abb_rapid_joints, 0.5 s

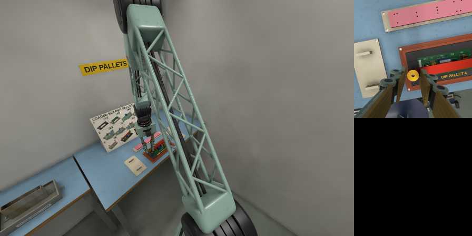R joints 19 39 124 0 17 -1, 622 -204 87, 0 0 -100, -31 -95 0, 31. Torso joints 155. Base. Camera 39 144 803, 55 -62 -56, -75 -66 0
MoveAbsJ [19.0,38.9,123.7,0.1,17.4,-0.8], vmax, fine, tool0;
g_MoveTo 31.4;
Set_torso [155.4];
Set_base [0.0,0.0,0.0];

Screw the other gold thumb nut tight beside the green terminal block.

MoveAbsJ [19.0,38.9,123.7,-0.1,17.4,-47.3], vmax, fine, tool0;
Set_base [0.1,0.1,0.0];
